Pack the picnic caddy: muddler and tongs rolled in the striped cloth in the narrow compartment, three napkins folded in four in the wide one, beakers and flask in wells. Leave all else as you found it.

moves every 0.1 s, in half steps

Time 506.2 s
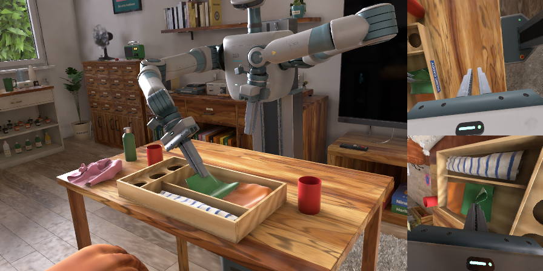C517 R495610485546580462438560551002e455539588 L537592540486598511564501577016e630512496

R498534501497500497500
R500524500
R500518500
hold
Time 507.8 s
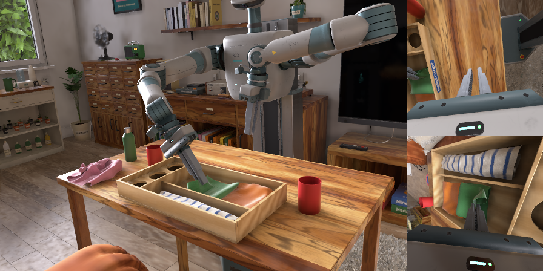C517 R494615486547579461439562550013e455543589 L537592540486598511564501577016e630512496

hold
hold
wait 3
R497498500
R494492505
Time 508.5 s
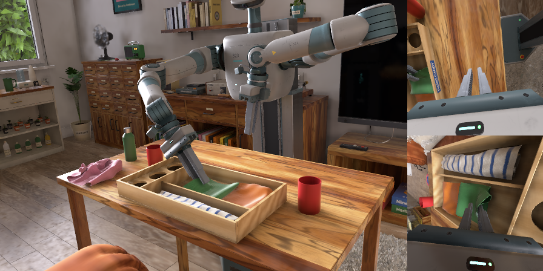C517 R494615486547579461439562550016e455543589 L537592540486598511564501577016e630512496

R488486510
R481478515
R475472520501500502500
R472464523503500503500
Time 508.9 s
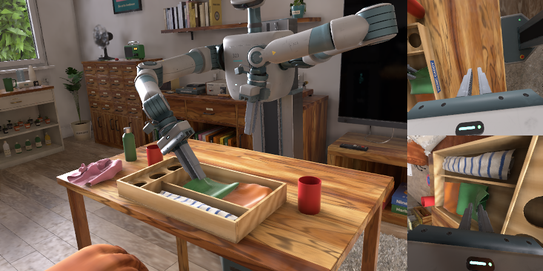C517 R491611488547579460439562550016e451540592 L537592540486598511564501577016e630512496

R470458527505500506500
R467448530509500514500
R467440532511500520500
R465434534513500525500
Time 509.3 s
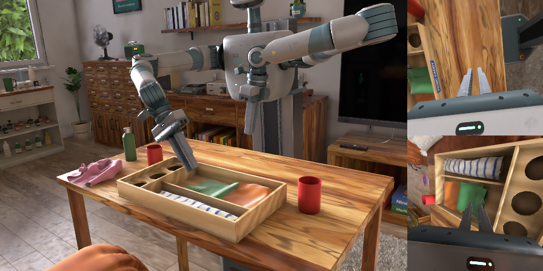C517 R486603493542583463436556552016e447531595 L537592540486598511564501577016e630512496

R467434535516500526500
R471438531516500526500
R475448526513500523500
R484464518510500515500
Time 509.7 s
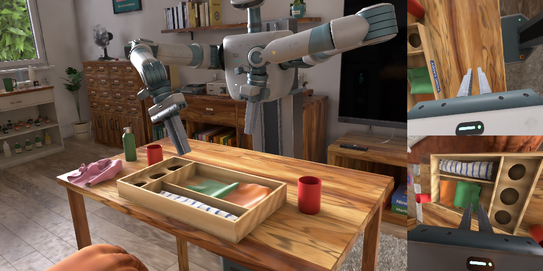C517 R481592498530591470429542556016e448517595 L537592540486598511564501577016e630512496

R489478512506500511500
R495490504504500505500
hold
hold
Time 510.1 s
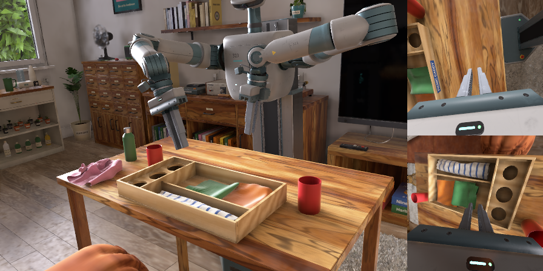C517 R479590500526593472427537558016e449513595 L537592540486598511564501577016e630512496

hold
R502502499
R502502499500500500540
R496502501500500500540
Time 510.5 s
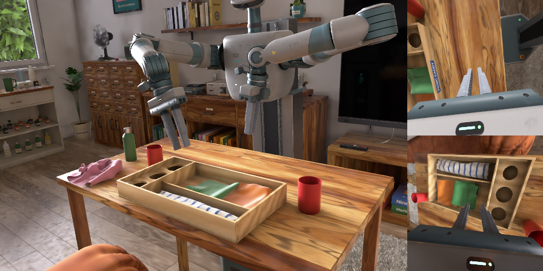C517 R479589500526593472427537558048e449513595 L537592540486598511564501577016e630512496

R489500506500500503537
R471496519502500506500
R453490531503502510500
R430486544505502512500
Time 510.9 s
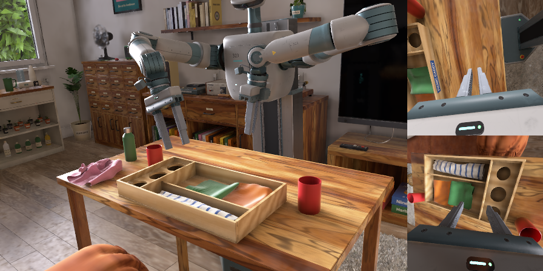C517 R474588503523594473426535558070e447511597 L537592540486598511564501577016e630512496

R416482556504502515500
R405482560506502516500
R403480565507502518500e428462595
R401480566508500519500
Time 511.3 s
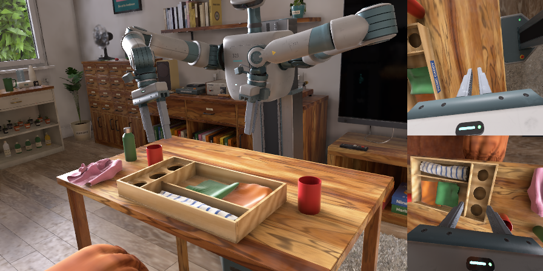C517 R458585513514596475424526560070e441505606 L537592540486598511564501577016e630512496

R401482566508500519500
R400486564507502518500
R398494565506502516500
R399502563506502516500
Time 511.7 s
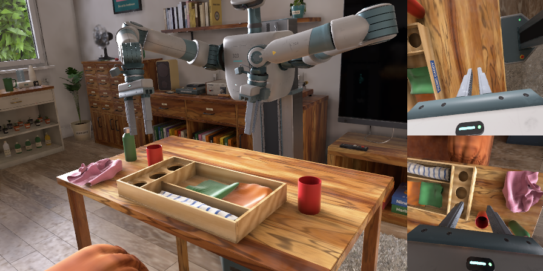C517 R442583524504598478423517561070e435500615 L537592540486598511564501577016e630512496

R400510564506502516500
R399512563506502516500
R399512563504502515500
R399512563504504515500e446510591
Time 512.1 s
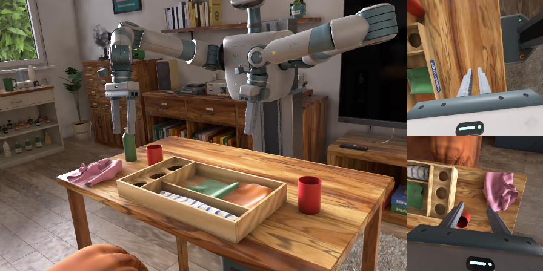C517 R425585535495598481422509562070e429499624 L537592540486598511564501577016e630512496

R402514560506504513500e450512588
R412514554506502513500e455514581
R424512547505502512500e459518576
R447508533
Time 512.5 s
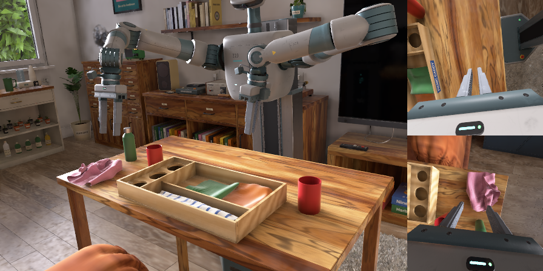C517 R410587544488598483423502564070e425498631 L537592540486598511564501577016e630512496

R468504521
hold
R497500503501500502500
hold
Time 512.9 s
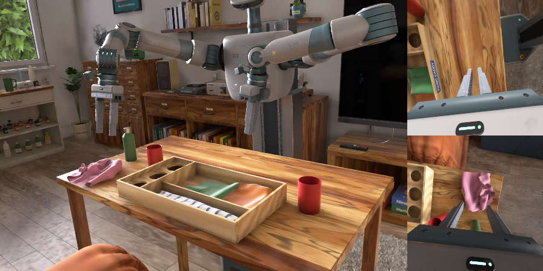C517 R407587546487598484423500564070e424499634 L537592540486598511564501577016e630512496

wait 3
R503500500
R504498499
hold
hold
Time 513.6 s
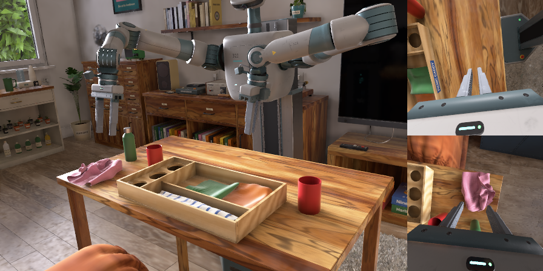C517 R407587546487598484423500564070e425498634 L537592540486598510564501577016e630512496

R504500499
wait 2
R502502499500498500460
R499506496500496503500
R493512488500490503500
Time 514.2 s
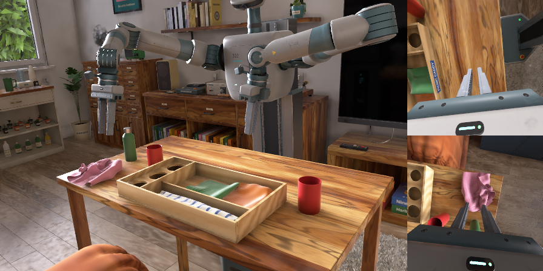C517 R406587546487598484422500563030e424499634 L537592540486598510564501577016e630512496

R486520480499482506500
R479528471501474507500
R474536465500468510500
R471540462500464513500
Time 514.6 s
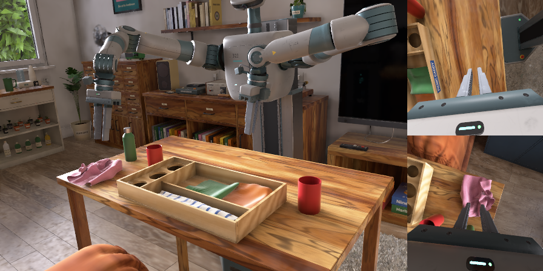C517 R402592541485597482414496551030e425502631 L537592540486598510564501577016e630512496

R470542460500462513500
R470542460500462513500
R467542460500462513500
R467540460500462516500
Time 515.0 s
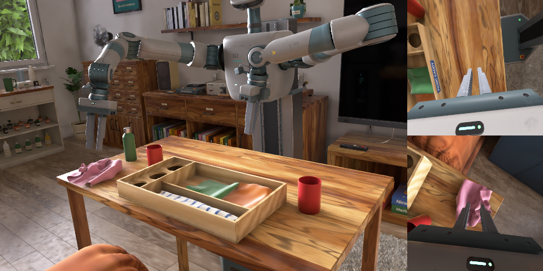C517 R397598535482596479405490531030e425509626 L537592540486598510564501577016e630512496

R468540461500462516500
R474536465500466513500
R477530469500472510500
R487522477501480507500
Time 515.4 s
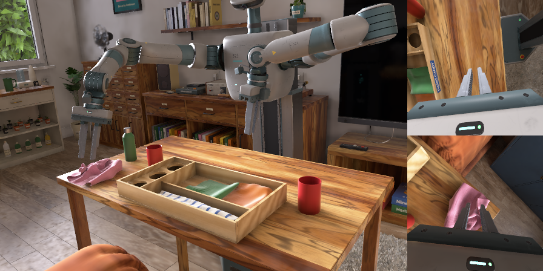C517 R392604529480595476402483513030e426516622 L537592540486598510564501577016e630512496

R493514485499488506500
hold
hold
hold
R503502500
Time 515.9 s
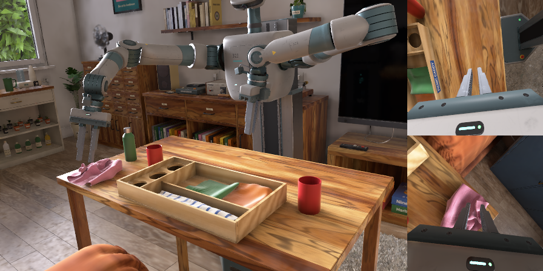C517 R391605528479595475402481509030e426517621 L537592540486598510564501577016e630512496

R502504499
R500512497
R501518494
R499526493
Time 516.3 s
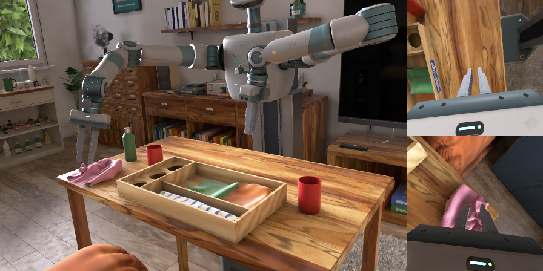C517 R390607528479595475402481509030e427519620 L537592540486598510564501577016e630512496

R496530493
R495536491
R495536491
R495532491
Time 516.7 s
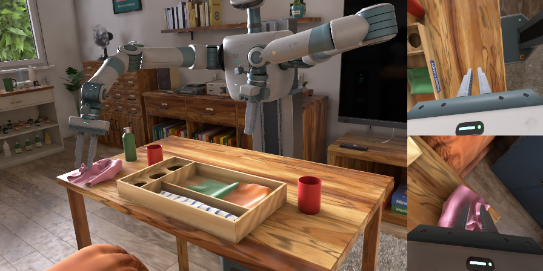C517 R389613526479595475402481509030e427523618 L537592540486598510564501577016e630512496

R499528493
R499520496
R502512496
hold
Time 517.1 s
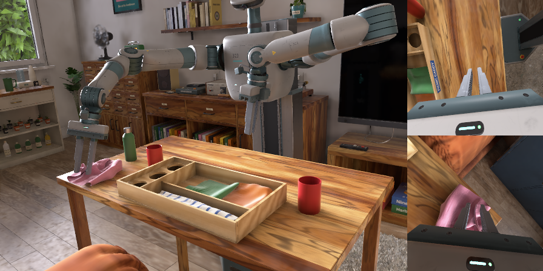C517 R388616525479595475402481509030e428526616 L537592540486598510564501577016e630512496

hold
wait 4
R507502502
hold
hold
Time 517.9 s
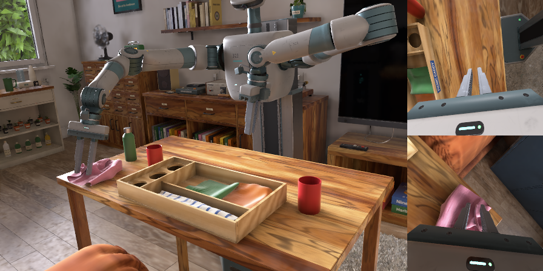C517 R388616525479595475402481509030e428526616 L537592540486598511564501577016e630512496

hold
R503500500500500500494
hold
R503500500500500500494
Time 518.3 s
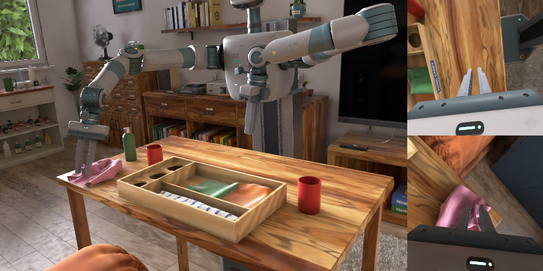C517 R388616525479594475402481509018e428526617 L537592540486598511564501577016e630512496

hold
R506500501500500500494
hold
R506500501500500500496
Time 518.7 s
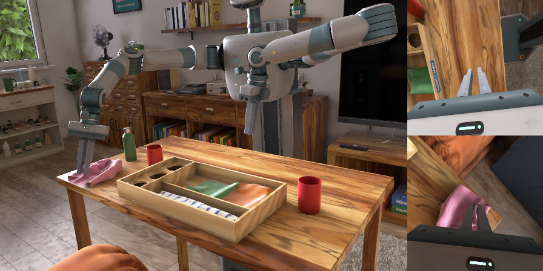C517 R388616525479594475402481509005e428526617 L537592540486598511564501577016e630512496

hold
R503500500500500500497
hold
hold
R506502501
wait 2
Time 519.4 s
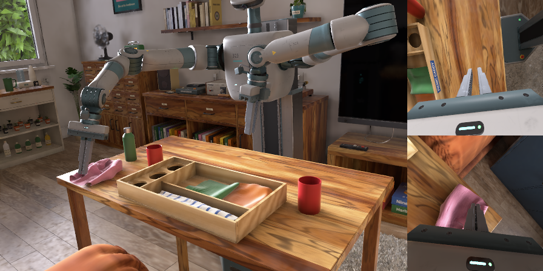C517 R388616525479594475402481509002e428526617 L537592540486598511564501577016e630512496

hold
R506498501
R506492501
R507482502
R510470502
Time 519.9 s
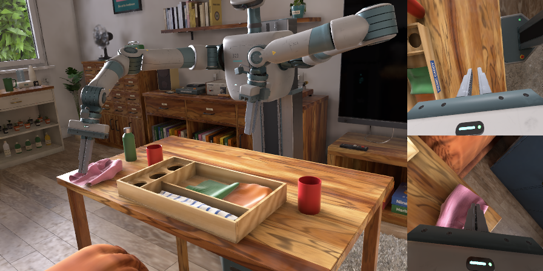C517 R388615526479594475402481509002e428525617 L537592540486598511564501577016e630512496

R513458503498500501500e478480539
R514448504
R515444506497500503500
R517440504
